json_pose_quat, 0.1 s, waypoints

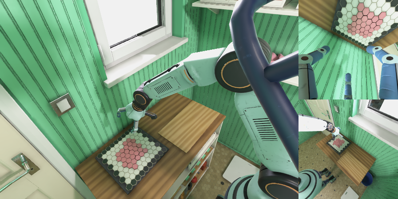R 576 111 262, 48 9 -87, -4 100 8, 103, tips 0 -60 147, 51 30 147, -52 30 147. Base. Camera 79 403 872, 57 -50 -65, -71 -69 -9
{"arm": {"position": [0.576, 0.111, 0.262], "rotation": [0.250, -0.011, 0.967, 0.044], "gripper": 0.103, "thumb": [0.000, -0.060, 0.147], "index": [0.051, 0.030, 0.147], "middle": [-0.052, 0.030, 0.147]}, "base": [0.000, 0.000, 0.000]}

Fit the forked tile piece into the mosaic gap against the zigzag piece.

{"arm": {"position": [0.569, 0.104, 0.302], "rotation": [0.311, -0.011, 0.949, 0.052], "gripper": 0.102}, "base": [-0.001, 0.000, 0.000]}
